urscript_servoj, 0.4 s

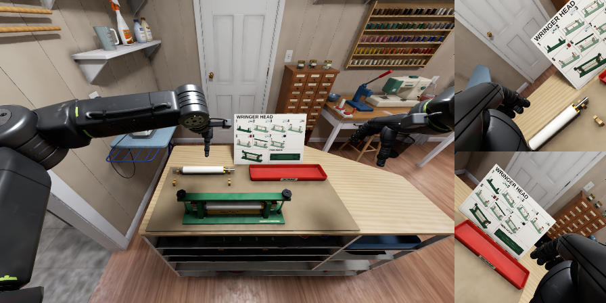R joints 8 110 10 120 96 -64 36, 445 -357 420, 0 0 -100, 100 0 0, 81, tips 13 -10 103, 18 89 104, 3 90 105, -11 90 102, -24 88 86. L joints 105 33 -93 106 68 -81 76, 547 66 355, 0 0 -100, -100 0 0, 81, tips 13 10 103, 18 -89 104, 3 -90 105, -11 -90 102, -24 -88 86. Torso joints 809. Base. Camera 141 -2 669, 76 1 -65, 1 -100 0
servoj([0.1356, 1.9203, 0.1729, 2.0963, 1.6691, -1.1095, 0.6226]) # right
rq_move(0) # right
set_thumb([0.013, -0.010, 0.103]) # right
set_index([0.018, 0.089, 0.104]) # right
set_middle([0.003, 0.090, 0.105]) # right
set_ring([-0.011, 0.090, 0.102]) # right
set_little([-0.024, 0.088, 0.086]) # right
servoj([1.8385, 0.5686, -1.6267, 1.8514, 1.1881, -1.4165, 1.3221]) # left
rq_move(0) # left
set_thumb([0.013, 0.010, 0.103]) # left
set_index([0.018, -0.089, 0.104]) # left
set_middle([0.003, -0.090, 0.105]) # left
set_ring([-0.011, -0.090, 0.102]) # left
set_little([-0.024, -0.088, 0.086]) # left
set_torso([0.809])
set_base([0.000, 0.000, 0.0000])

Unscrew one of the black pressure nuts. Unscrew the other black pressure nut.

servoj([0.1559, 1.9191, 0.1689, 2.1124, 1.6677, -1.1201, 0.6340]) # right
servoj([1.8429, 0.5828, -1.6240, 1.8722, 1.1889, -1.4199, 1.3283]) # left
set_base([0.036, -0.028, 0.0125])
